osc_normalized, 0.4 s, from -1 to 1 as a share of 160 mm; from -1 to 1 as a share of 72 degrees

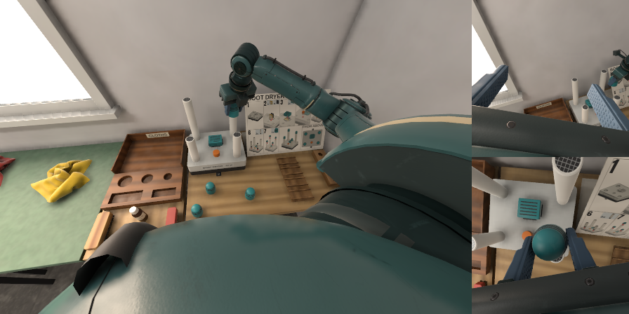R 543 -306 1070, 37 -4 -93, -9 -100 0, 42. L 424 144 1418, 80 -57 -18, -59 -71 -38, 110. Base. Head -32 50. Camera 95 -40 1418, 54 -33 -77, -52 -85 0

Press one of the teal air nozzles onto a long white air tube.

[0.416, 0.364, 0.201, -0.004, 0.001, 0.076, 0.40, 0.000, 0.000, 0.000, 0.000, 0.000, 0.000, -1.00, 0.000, 0.000, 0.000, 0.000, 0.000]
